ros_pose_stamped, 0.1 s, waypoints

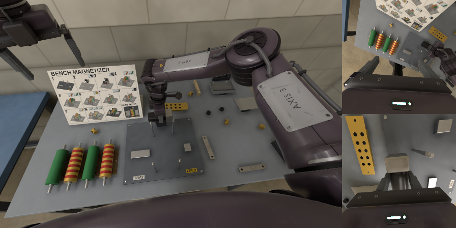R 538 -4 935, 0 -1 -100, -100 0 0, 49. L 468 249 1292, 0 0 -100, 35 -94 0, 110. Base. Camera 131 -7 1511, 58 -7 -81, -12 -99 0
right_pose: {position: {x: 0.5380, y: -0.0041, z: 0.9352}, orientation: {x: 0.708, y: -0.706, z: 0.004, w: 0.005}}
right_gripper: {position: 0.0495}
left_pose: {position: {x: 0.4682, y: 0.2486, z: 1.2919}, orientation: {x: 0.984, y: 0.178, z: 0.000, w: 0.001}}
left_gripper: {position: 0.1100}
base: {forward: 0.0000, left: 0.0000, turn_left: 0.000}

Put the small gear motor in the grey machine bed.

right_pose: {position: {x: 0.5371, y: -0.0041, z: 0.9261}, orientation: {x: 0.709, y: -0.705, z: 0.001, w: 0.002}}
right_gripper: {position: 0.0395}
left_pose: {position: {x: 0.4674, y: 0.2489, z: 1.2922}, orientation: {x: 0.985, y: 0.174, z: 0.001, w: 0.001}}
base: {forward: 0.0002, left: 0.0000, turn_left: 0.000}
